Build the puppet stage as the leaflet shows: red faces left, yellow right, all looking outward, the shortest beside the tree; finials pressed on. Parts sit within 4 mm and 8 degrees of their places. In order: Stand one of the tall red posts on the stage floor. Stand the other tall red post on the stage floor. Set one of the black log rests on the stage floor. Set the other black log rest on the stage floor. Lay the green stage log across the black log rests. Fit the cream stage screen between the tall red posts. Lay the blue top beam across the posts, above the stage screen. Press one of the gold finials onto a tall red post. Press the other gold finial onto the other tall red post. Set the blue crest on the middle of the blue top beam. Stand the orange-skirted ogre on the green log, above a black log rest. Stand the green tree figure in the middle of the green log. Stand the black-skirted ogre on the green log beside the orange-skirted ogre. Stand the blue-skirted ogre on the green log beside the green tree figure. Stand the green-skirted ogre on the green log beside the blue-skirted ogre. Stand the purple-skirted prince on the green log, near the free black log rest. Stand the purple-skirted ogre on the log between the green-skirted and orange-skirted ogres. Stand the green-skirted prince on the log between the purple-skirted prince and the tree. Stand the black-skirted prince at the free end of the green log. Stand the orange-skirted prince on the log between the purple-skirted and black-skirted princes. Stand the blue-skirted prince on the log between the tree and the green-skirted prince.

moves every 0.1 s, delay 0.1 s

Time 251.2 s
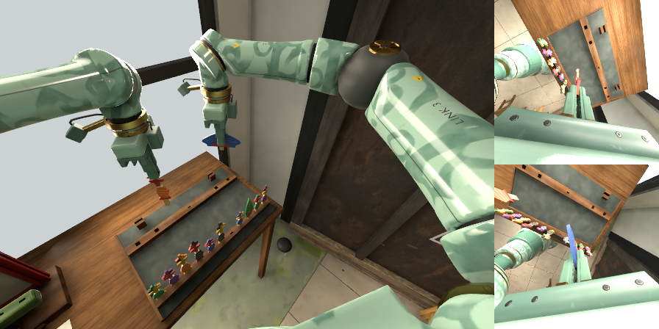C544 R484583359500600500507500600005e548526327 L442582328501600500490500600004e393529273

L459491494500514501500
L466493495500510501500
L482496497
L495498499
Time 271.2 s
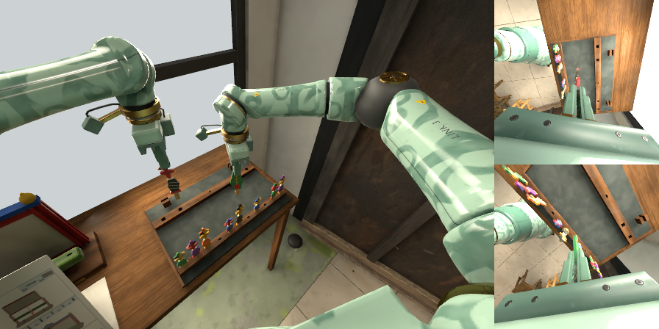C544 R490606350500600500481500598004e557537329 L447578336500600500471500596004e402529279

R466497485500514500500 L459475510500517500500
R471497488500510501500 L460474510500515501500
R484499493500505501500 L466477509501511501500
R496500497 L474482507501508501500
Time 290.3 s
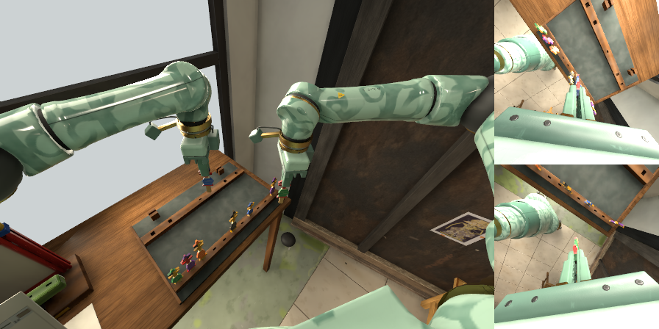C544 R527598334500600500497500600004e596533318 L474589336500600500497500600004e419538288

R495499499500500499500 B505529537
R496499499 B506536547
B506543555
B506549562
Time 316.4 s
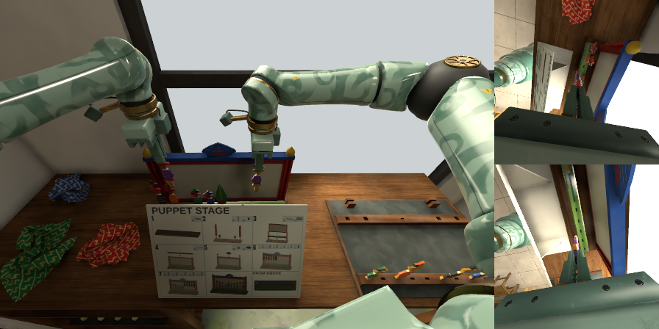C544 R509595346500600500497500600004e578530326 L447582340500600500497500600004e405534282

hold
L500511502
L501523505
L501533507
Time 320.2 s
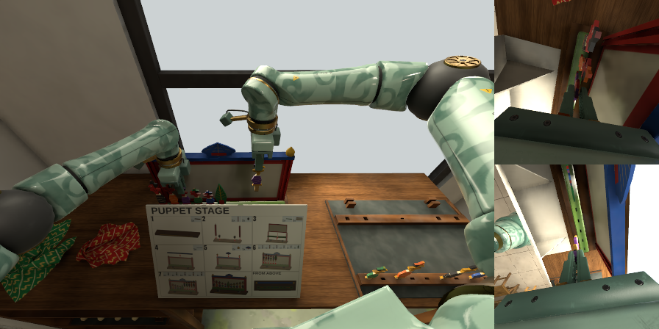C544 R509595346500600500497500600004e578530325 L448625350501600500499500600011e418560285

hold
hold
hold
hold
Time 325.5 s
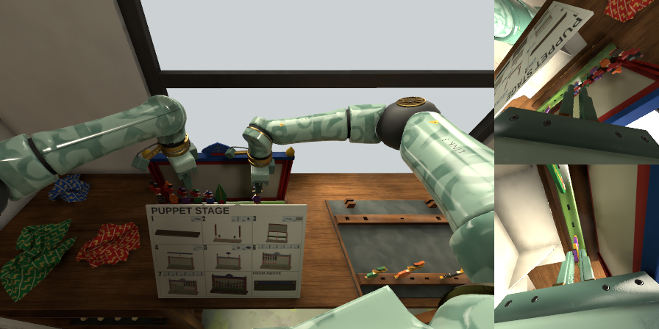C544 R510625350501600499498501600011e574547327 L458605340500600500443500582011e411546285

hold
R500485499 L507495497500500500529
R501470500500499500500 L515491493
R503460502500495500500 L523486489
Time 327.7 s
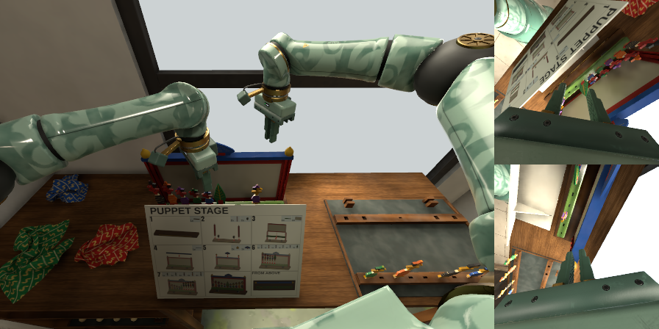C544 R519586366501600500443501582011e577523325 L473597334500600500443500582040e417540287

B487482471
B483477462
B480473456
B477471451
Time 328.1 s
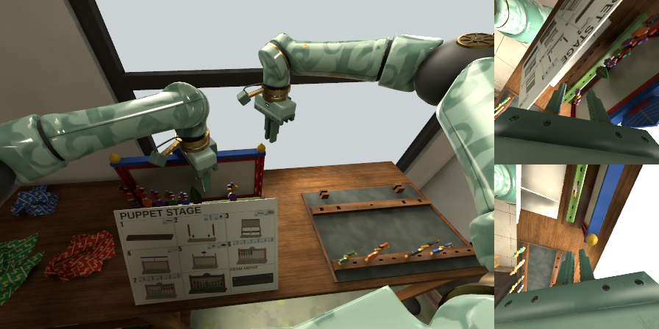C544 R519586366501600499443501582011e574523326 L473597334500600500443500582040e414540286

B475468446
B474466442
B473465441
B472465441
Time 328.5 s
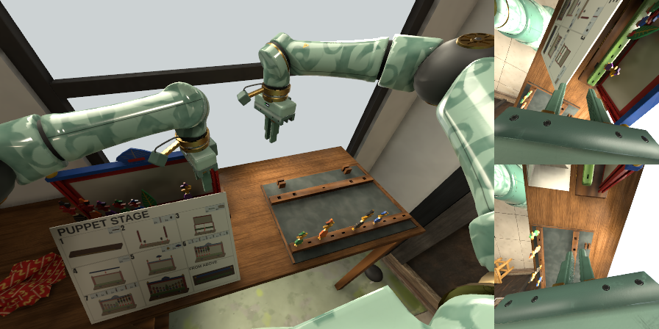C544 R519586366500600500443501582011e572523327 L472597334500600500443500582040e413540286

B473465442
B474466444
R499499499 B476469447
B478472452
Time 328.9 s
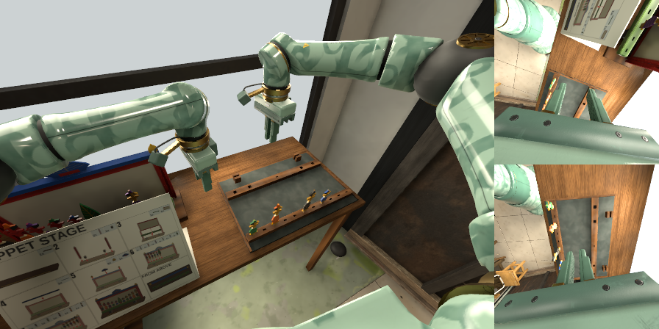C544 R519586366500600500443501582011e572524327 L472597334500600500443500582040e413540286

B481475458
B485479465
B489484473
B492488482
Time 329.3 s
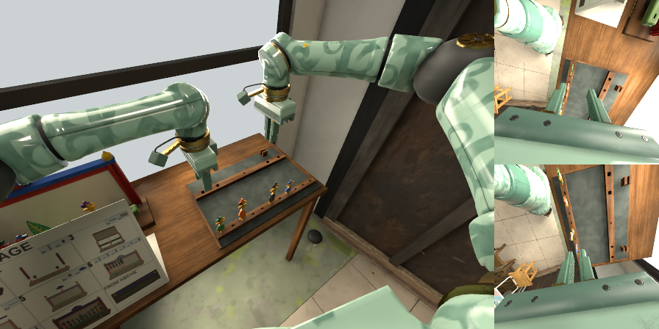C544 R518586366500600500443500582011e574524326 L472597334499600500443500582040e415540287

B495494490
hold
hold
hold
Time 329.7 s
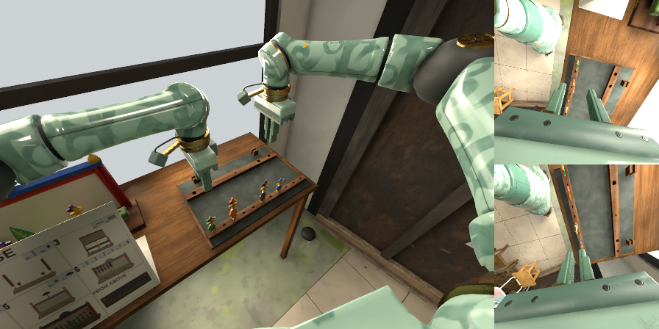C544 R519586366500600500443501582011e577524325 L472597334500600500443500582040e417540288

hold
hold
hold
hold
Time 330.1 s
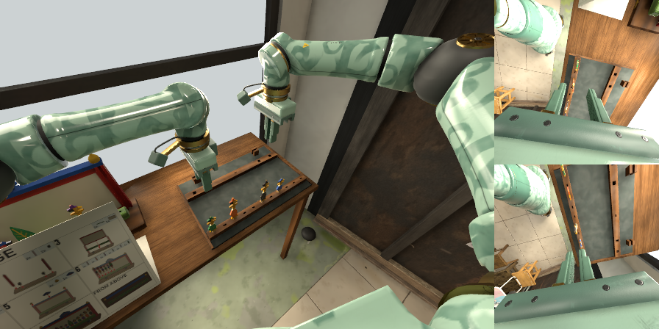C544 R519586366500600500443501582011e577523325 L472597334500600500443500582040e417540287

hold
hold
hold
R500511499500500500529 L500511499
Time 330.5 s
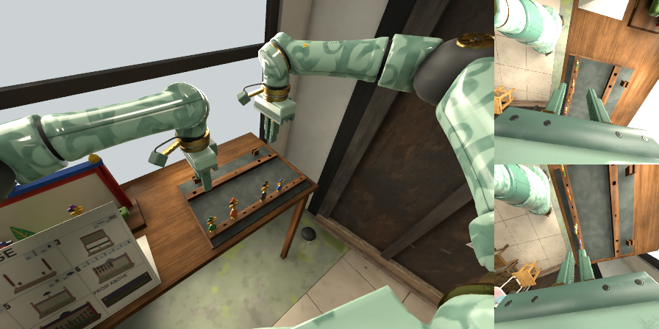C544 R519586366500600500443501582011e577523325 L472597334500600500443500582040e417540287

R499525499 L499524499
R499537500 L499535501
R500544500 L499542501
R500547500 L500545500
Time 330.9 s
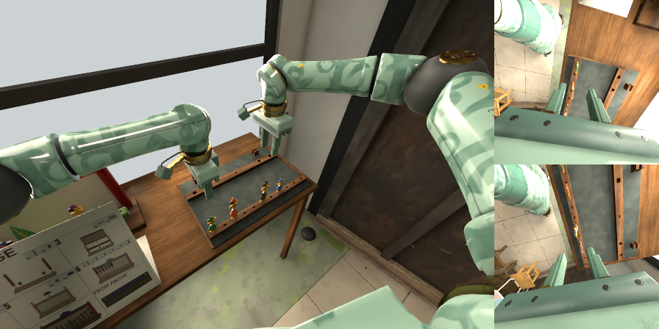C544 R518598366501600499443501582040e577529326 L472609334500600500443500582040e417546287

R500546500501499500500 L500545499500499500500
R499546499 L500545499
R499546499 L499545500
R500542500 L499540500
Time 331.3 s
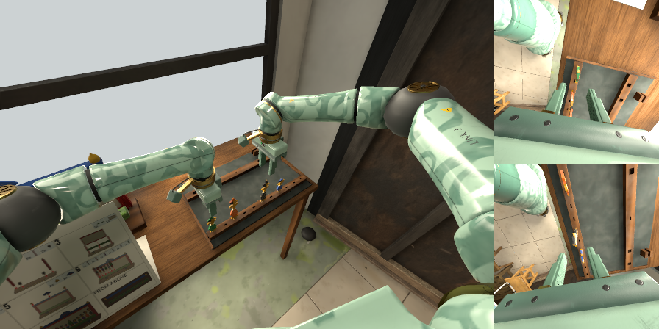C544 R518619366501600500442501582040e574540327 L472629334500600499442501582040e420559286

R500536500 L500534499
R500526499 L500525499
R500517499 L500516499
R500508499 L500507500
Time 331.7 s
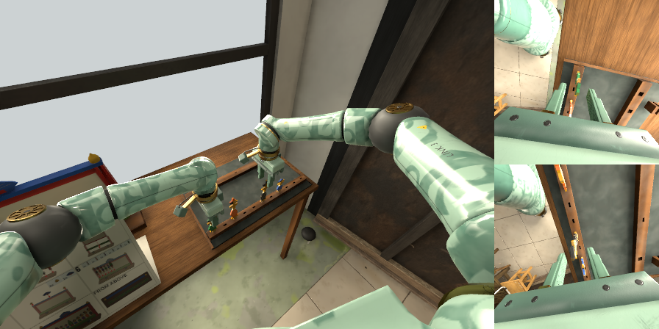C544 R518634366501600500442501582040e571549327 L472643334500600499442500582040e424568284

hold
R500499500
hold
R500499499500500500460 L500499499500500500460
hold
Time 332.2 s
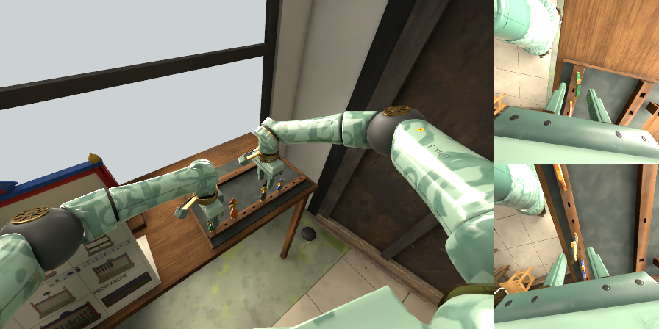C544 R518635366501600500442500582040e571551327 L472644334500600500442500582040e424569284

hold
L500500500
hold
hold
R500492500 L500490499
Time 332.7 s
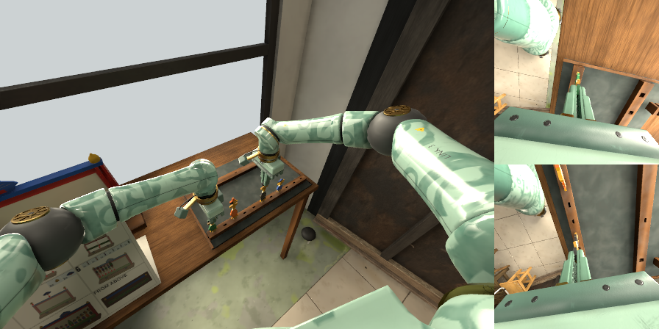C544 R518635366501600500442500582004e571551327 L472644334500600500442500582004e424569284

R500483499 L500479500
R499476496500502500500 L497466501500503499500
R498474493500506500500 L494456503500506500500
R497477489500511500500 L492450505499510500500
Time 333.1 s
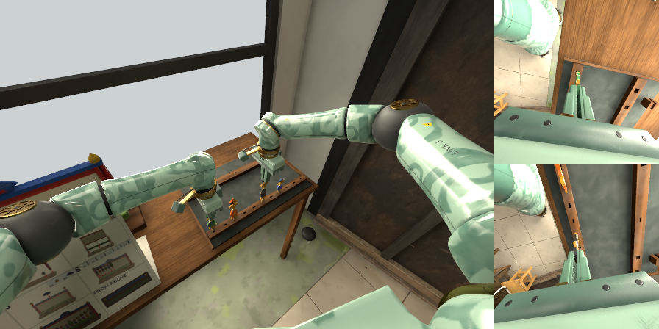C544 R518627365500600500444500583004e574545327 L471633335501600500445500583004e420562285

R497482487499514500500 L491447507499514500500
R497485488499515500500 L490447507500517500500
R497485488500515500500 L490447507500517500500
R497485488500515500500 L490447507500516500500
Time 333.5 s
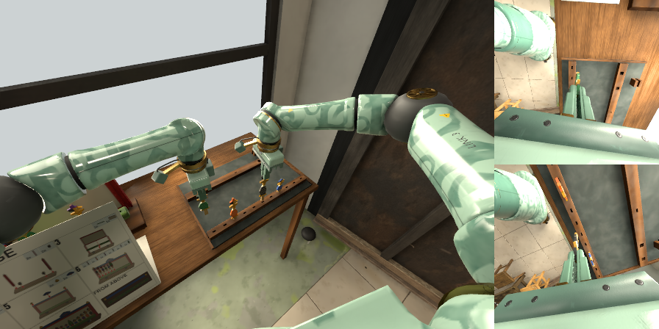C544 R517620360501600500461501592004e576542327 L467613337501600500462500592004e416552286

R497485487500515500500 L491448507500515501500
R497485488500513501500 L492455506500512501500
R497487490500509501500 L494466504500508500500
R498493494499505500500 L497481502
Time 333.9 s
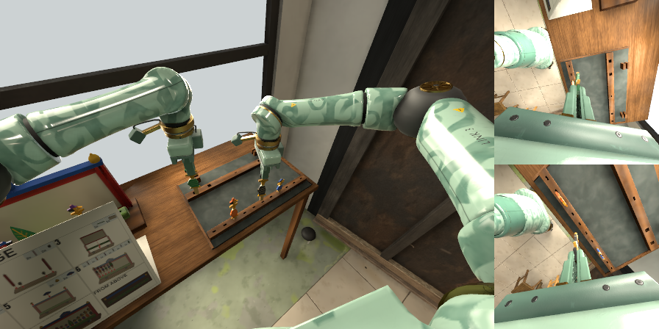C544 R515614355500600500482500598004e579539326 L463591340500600500483500599004e415540287

L498494500
hold
hold
hold
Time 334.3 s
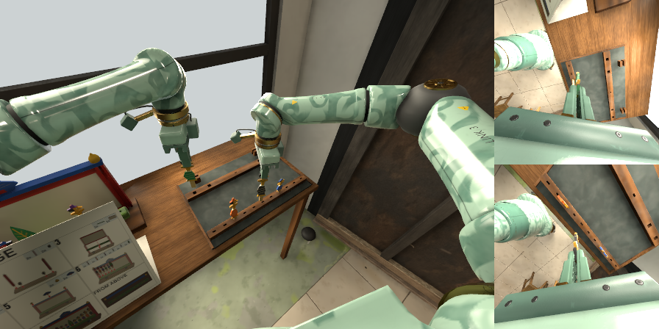C544 R515612354500600499486501599004e579539326 L462586341500600500486500599004e415537286

hold
B501501502
B503503506
B506505513
B510508520
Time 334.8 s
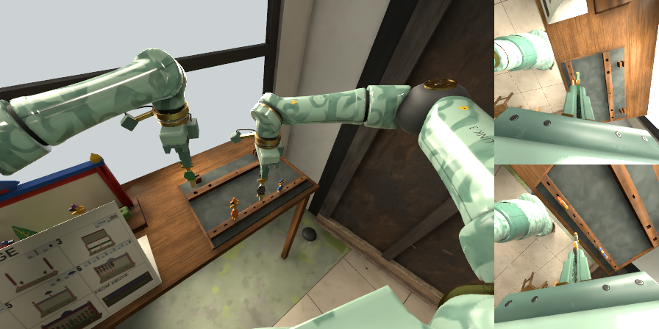C544 R514612354500600499486500599004e578539326 L462586341500600500486500599004e414537287

B513511526
B516514531
B518517536
B520518540
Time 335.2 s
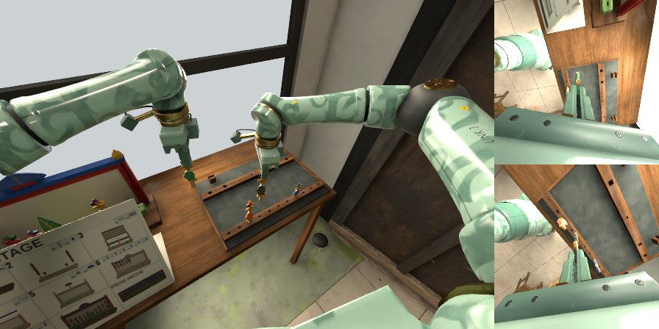C544 R515612354500600499486501599004e578539326 L462586341500600500486500599004e414537287

B521519543
B523520545
B523521547
B523522547
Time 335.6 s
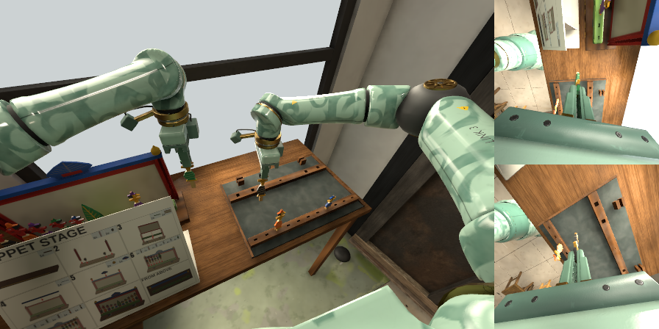C544 R515612354500600499486501599004e575539328 L462586341500600500486500599004e412537286

B523521546
B522520544
R501499499 B520519542
B519517538
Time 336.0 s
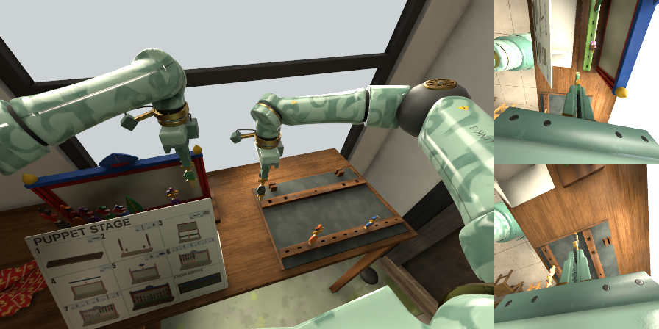C544 R515612354500600499486501599004e579539326 L462586341501600500486500599004e415537286

B517514534
B514512528
B511510522
B508507516
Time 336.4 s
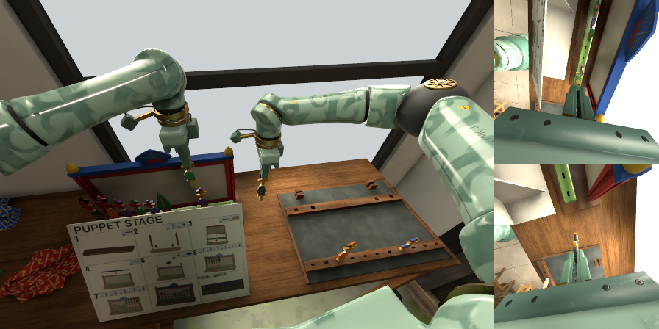C544 R515612354500600499486501599004e579539326 L462586341501600500486500599004e415537286

B505504510
hold
hold
hold
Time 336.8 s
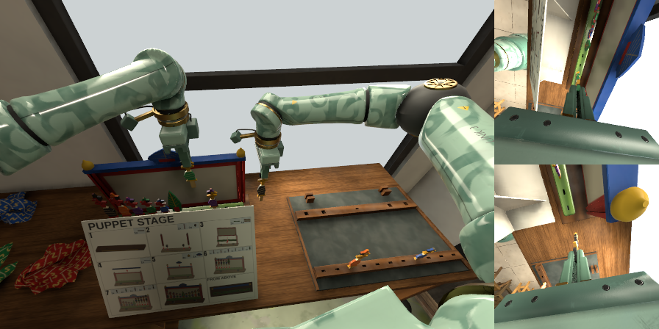C544 R515612354500600499486501599004e579539326 L462586341501600500486500599004e415537286

hold
hold
hold
hold
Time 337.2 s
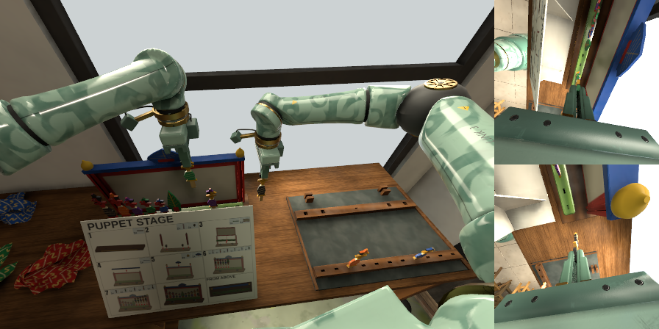C544 R515612354500600499486501599004e579539326 L462586341500600500486500599004e415537287

L501510500
L500522501
L500533502
L500541503
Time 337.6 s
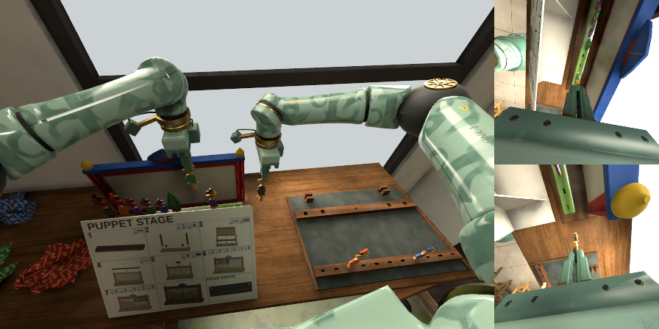C544 R515612354500600499486501599004e579539326 L462591341500600500486500599004e415540287

L501544503500501501500
L501542503
L501538503
L500532502
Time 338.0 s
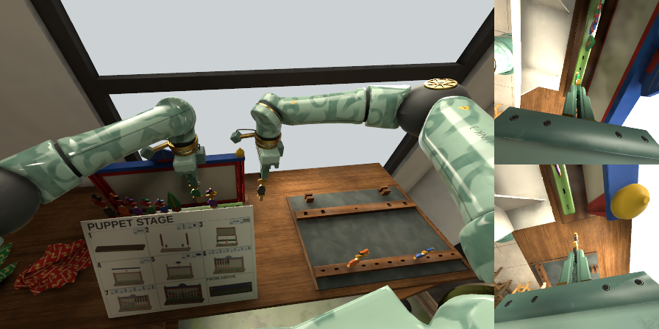C544 R515612354500600499486501599004e579539326 L463610343500600499487501599004e418552287

L500523501
L500515500
L500507499
hold
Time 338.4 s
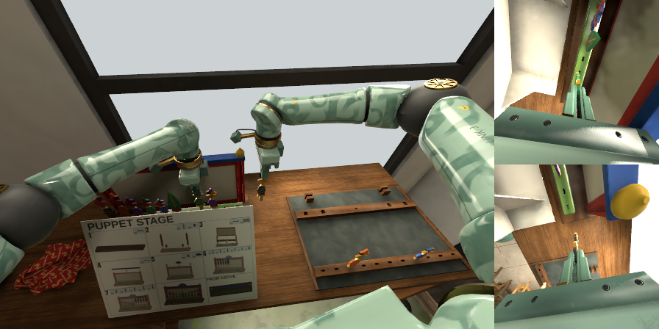C544 R515612354500600499486501599004e579539326 L463621344500600500487500599004e420559286

hold
L500499500
L500500502
L499501503
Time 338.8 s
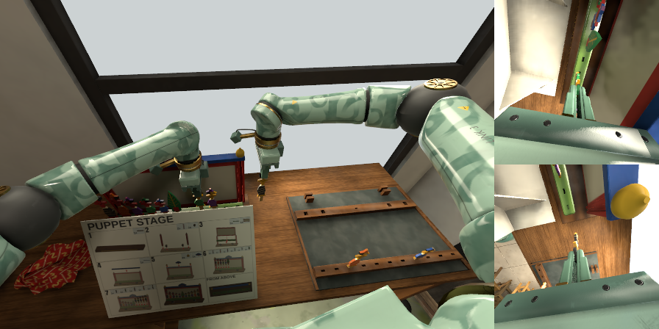C544 R515612354500600499486501599004e579539326 L463621344500600500487500599004e420559286

L499501504499500500500
L499501504
L499502502
L500504501
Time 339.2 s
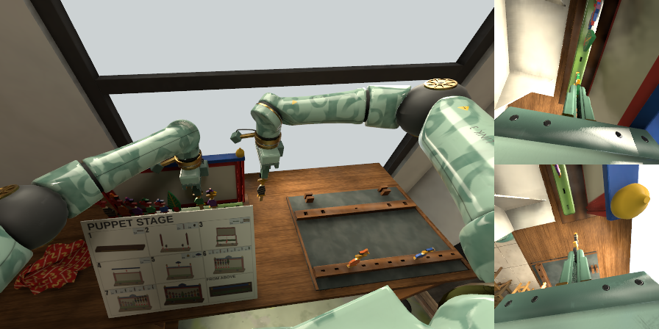C544 R515612354500600499486501599004e579539326 L462622346500600499487501599004e422559286

L500505500
L500505499
L500505499
L500504499
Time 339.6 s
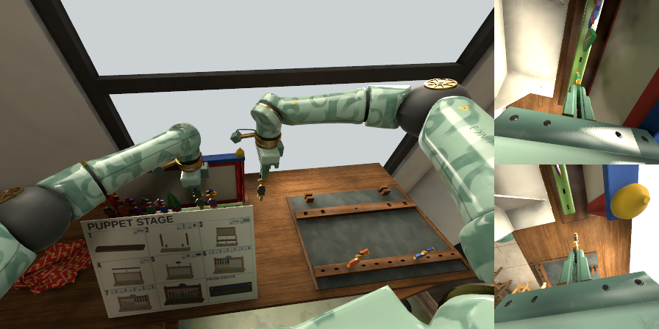C544 R515612354500600499486501599004e579539326 L462625346500600499487501599004e423561286

L500504499
L500505500
L500505500
L500504499
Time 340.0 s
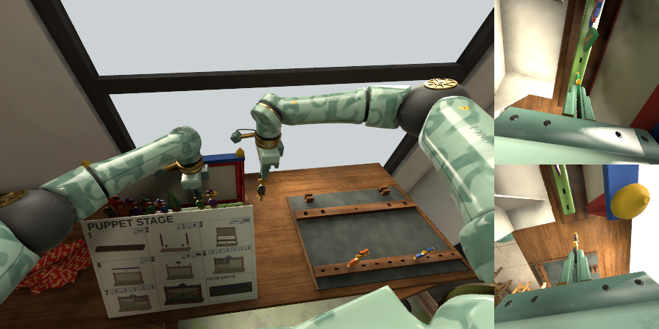C544 R515612354500600499486501599004e579539326 L462627346500600499487501599004e424562286

L500502499
hold
hold
L500500500
hold
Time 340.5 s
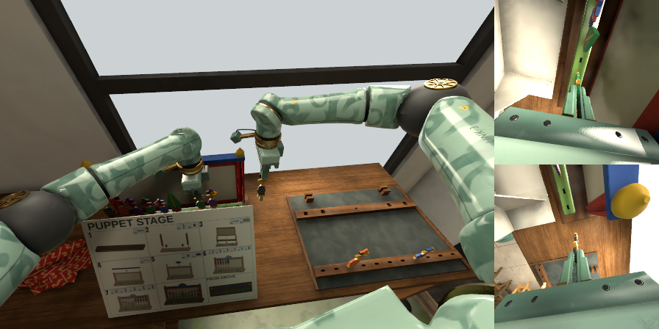C544 R515612354500600499486501599004e579539326 L462627346500600499487501599004e424562286

hold
hold
L500500499500500500510
L500500499500500500507
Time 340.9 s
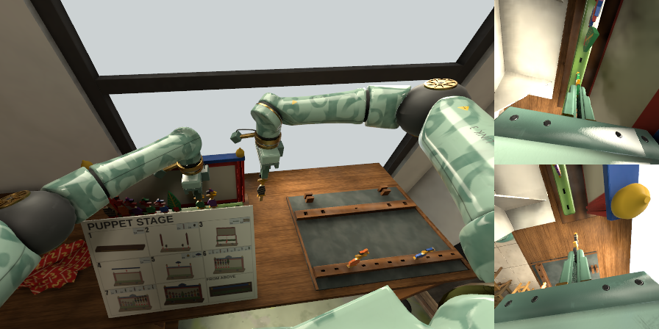C544 R515612354500600499486501599004e579539326 L462627346500600499487501599005e424562286

hold
L500499500
hold
hold
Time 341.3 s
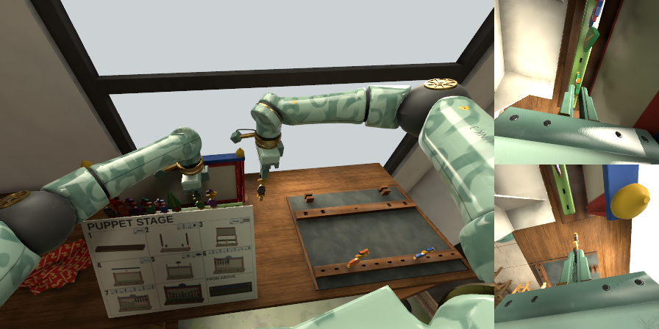C544 R515612354500600499486501599004e579539326 L462627346500600499487501599011e424562286

hold
hold
hold
hold
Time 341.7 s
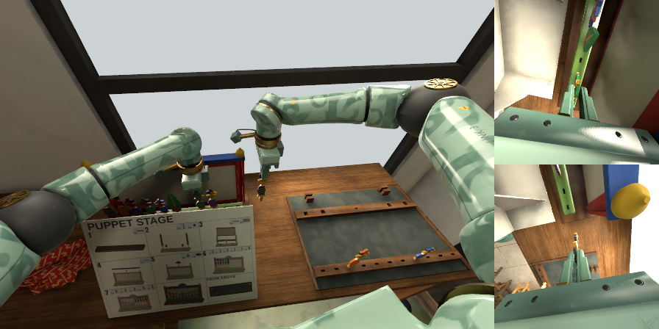C544 R515612354500600499486501599004e579539326 L462627346500600499487501599011e424562286

L500497499
L500486499
R499498499 L499474499500499500500
R493490497 L491471495500494500500
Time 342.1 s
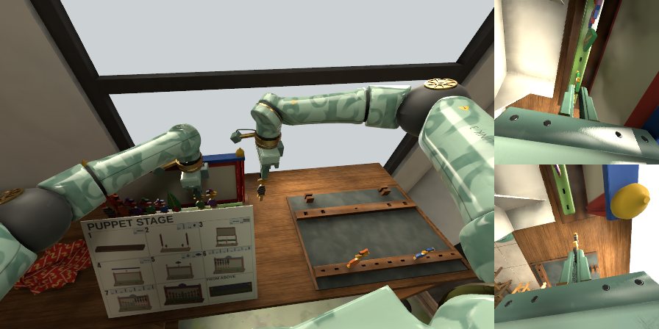C544 R515612354500600499486501599004e579539326 L462621346500600499486501599011e422559286

R485482494 L483473490500488500500
R471485490500501499500 L478480488500484500500
R460493486 L477487488500482500500
R459503487 L478490488500482500500
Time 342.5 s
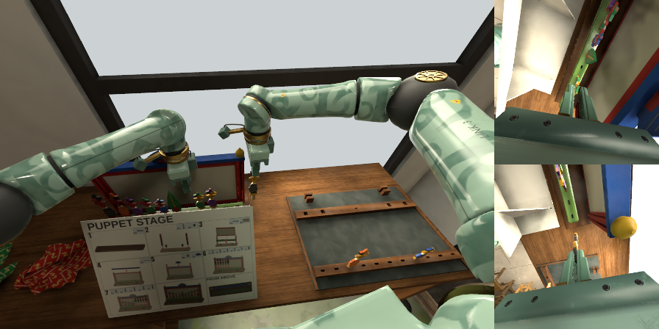C544 R505606351501600499487501599004e573536327 L455613342500600500468500595011e413555285

R467510489 L478491488500482500500
R482513494 L479491488500485500500
R495513498 L481492489500489500500
R500509499 L489495494499494500500
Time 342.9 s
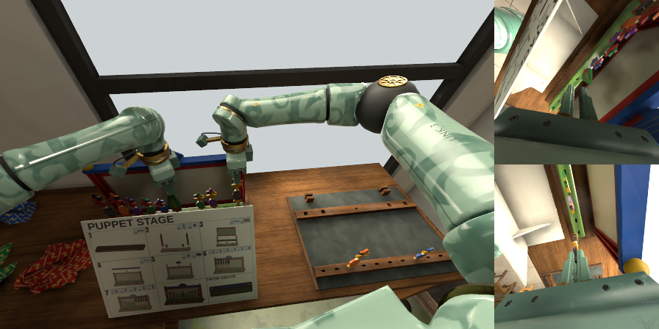C544 R494611347501600499487501599004e561540329 L444609336500600500444500583011e401550279

L497498498
R501500500500501500500 L500500500500500500500
hold
hold
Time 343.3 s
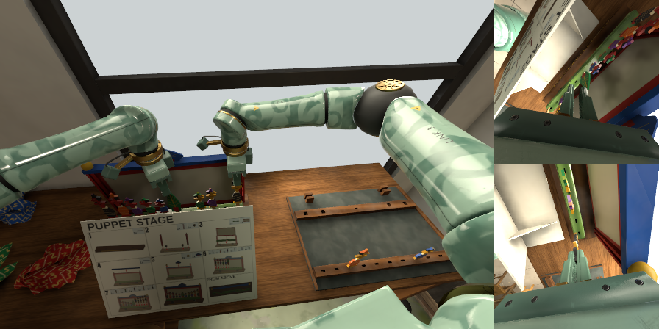C544 R494613347501600499488501599004e561540329 L443608336500600500442500582011e400550278

hold
R500499500
R500500502500499500500
R500500503
R500500503
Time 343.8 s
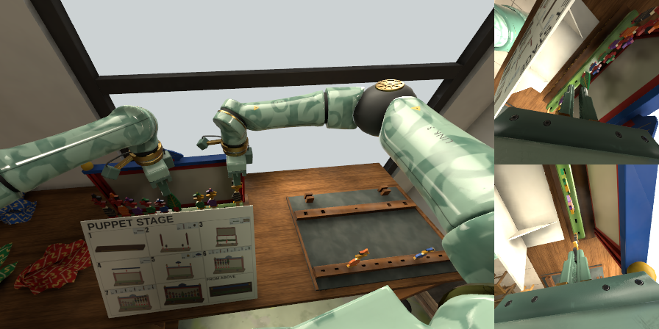C544 R494613348501600499487501599004e561540329 L443608336500600500443500582011e400550278

R500500503499500500500
R500501503
R500502502
R500503501
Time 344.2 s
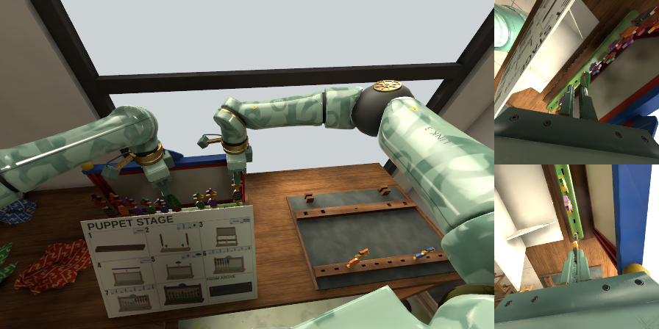C544 R494613349501600498487502599004e560541329 L443608336500600500443500582011e400550278

R500504500
R500505499
R501505499
R501505499500499500500
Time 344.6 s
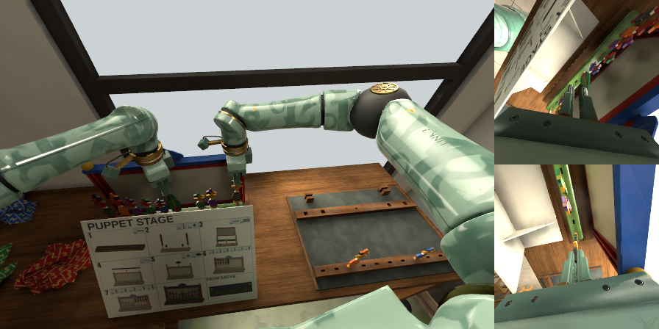C544 R493615349501600498487502599004e560542329 L443608336500600500443500582011e400550278

R500505499
R500504500
R500504500 L500499499
R500505499
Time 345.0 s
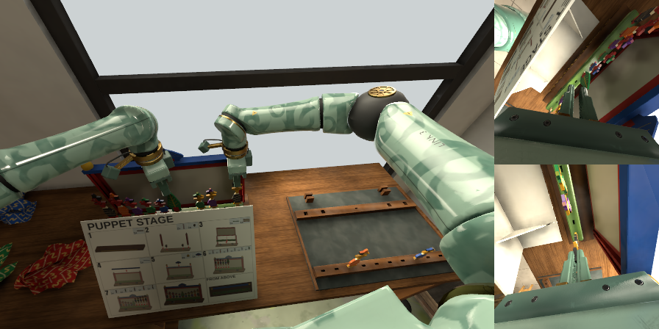C544 R494617349501600498486502599004e559543329 L443608336500600500443500582011e400550278

R500504499
R500499499
hold
R501500500
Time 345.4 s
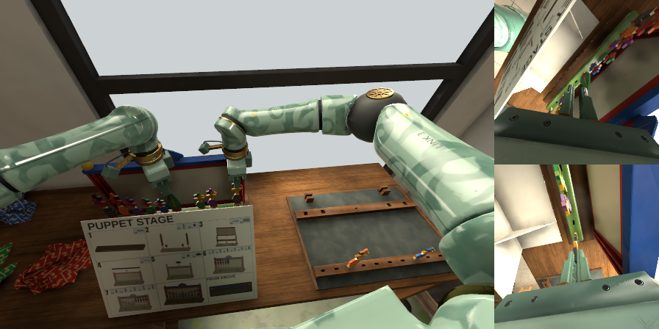C544 R493618349501600499486502599004e559544329 L443608336500600500443500582011e400550278

hold
hold
hold
R500500500500500500510
